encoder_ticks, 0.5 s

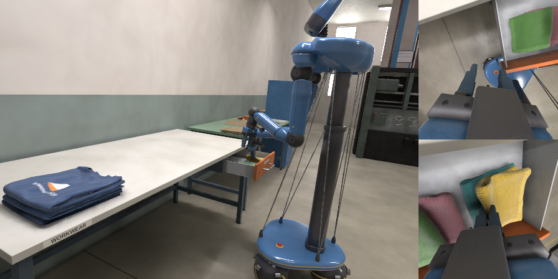R joints -14 3 81 -22 -89 15, 439 -212 730, 0 -38 -93, 1 -93 38, 9. L joints -16 -8 126 -2 -110 -9, 382 136 896, 14 0 -99, -41 -91 -6, 46. Torso joints 702. Base. Camera -183 1731 1266, 46 -86 -20, -87 -48 7
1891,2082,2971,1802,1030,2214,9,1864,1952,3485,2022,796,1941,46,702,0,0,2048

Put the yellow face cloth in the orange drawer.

1890,2085,2962,1812,1037,2216,27,1864,1952,3485,2023,796,1941,46,702,0,0,2048
